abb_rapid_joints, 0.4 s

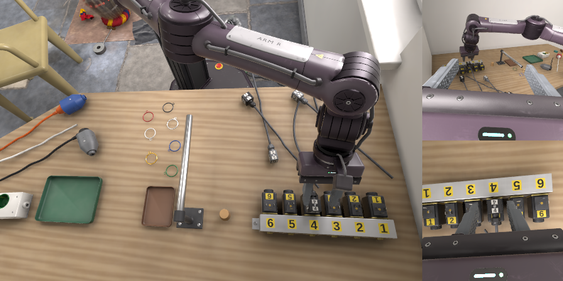R joints 97 18 -107 35 -77 -12 -19, 724 -337 110, 30 -40 -87, -80 -59 0, 46. L joints 40 47 -5 109 -66 32 -113, 491 116 363, 17 -98 -7, -99 -17 1, 110. Torso joints 621. Camera 659 -513 693, -35 22 -91, 76 63 -14
T_ROB_R: MoveAbsJ [97.4,17.7,-107.3,35.1,-77.1,-12.1,-19.2], vmax, fine, tool0;
T_ROB_R: g_MoveTo 46.3;
T_ROB_L: MoveAbsJ [40.0,47.4,-4.5,109.3,-66.4,32.1,-112.6], vmax, fine, tool0;
T_ROB_L: g_MoveTo 110.0;
Set_torso [620.6];

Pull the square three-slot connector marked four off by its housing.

T_ROB_R: MoveAbsJ [93.6,17.5,-107.9,33.1,-73.3,-12.3,-20.0], vmax, fine, tool0;
T_ROB_R: g_MoveTo 6.3;
